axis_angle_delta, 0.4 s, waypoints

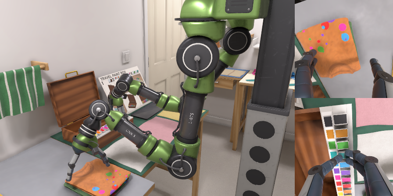R 617 -2 96, 1 -1 -100, -100 1 -1, 5, tips 0 -12 145, 12 11 146, -12 11 146. L 416 400 100, 0 0 -100, 34 94 0, 126, tips 0 75 145, 12 -74 147, -12 -74 147. Base. Camera -168 873 640, 52 -78 -34, -84 -54 -2

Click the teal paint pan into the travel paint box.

right position: 0.2 0.1 -0.1; gripper: 0.0; thumb: 0.0 0.7 -0.3; index: 0.0 -0.6 -0.2; middle: 0.0 -0.5 -0.2
left position: 0.2 0.0 -0.1; rotation: 0.28 0.96 0.03 0.1
base: 0.0 0.0 0.0
